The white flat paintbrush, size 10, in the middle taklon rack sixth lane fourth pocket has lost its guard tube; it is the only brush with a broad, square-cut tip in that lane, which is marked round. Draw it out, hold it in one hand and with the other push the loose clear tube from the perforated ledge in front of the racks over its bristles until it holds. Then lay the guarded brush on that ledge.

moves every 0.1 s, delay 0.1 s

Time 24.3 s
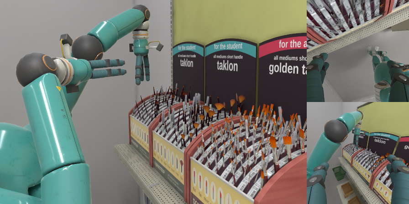C509 R458516462531508595594484471126t500425646i512574647m488574647e459575372 L484528564500600501485501401126t500575645i512426647m488426647e446502507

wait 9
Rt500501500i500499500m500499500 Lt500499500i500501500m500501500
R500500500500500501500t500509500i500491500m500491500 L503501498498498496500t500491500i500509500m500509500e503503497
Rt500512500i500488500m500488500 L505503495496495492500t500488500i500512500m500512500e505505493
R500500500499500502500t500511500i500489500m500489500 L507504492495493489500t500489500i500511500m500511500
R500501500499500502500t500508499i500490499m500490499 L509504491494492487500t500492500i500511500m500511500
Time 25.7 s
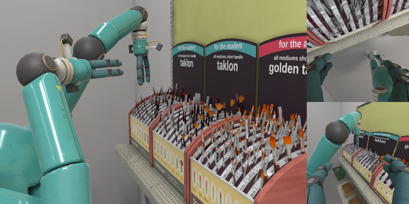C509 R458516462531509595595485471109t500436646i512562647m488562647e459574372 L486529561510599496492497400109t500564646i512437647m488437647e446503505

R500501500499500502500t500507500i500489500m500489500 L509504491493492486500t500493500i500511500m500511500
R501501501499500502500t500506500i500489500m500489500 L509505490493492485500t500494500i500511500m500511500
R501500501499500503500t500506500i500488500m500488500 L509505490493491485500t500494500i500511500m500511500
Rt500507500i500489500m500489500 L510505490493491485500t500494500i500511497m500511497
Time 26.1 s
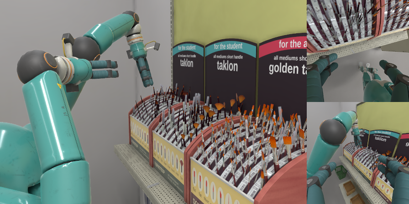C509 R459516462530511595595488471089t500444646i512550647m488550647e459573372 L491531557533594489502487401089t500556646i512450647m488450647e443503500

R500500500500501502500t500508500i500489500m500489500 L511506491493492484500t500493500i500511493m500511493e499507486
R500501500499501502500t500508500i500488500m500488500 L512506492494494484500t500492499i500512487m500512487e502510485
R500501500499500502500t500509500i500488500m500488500 L515507493495495483500t500491497i500512486m500512486e501509486
R500500500499500502500t500509500i500488500m500488500 L517507495496497482500t500491494i500511490m500511490e504509488
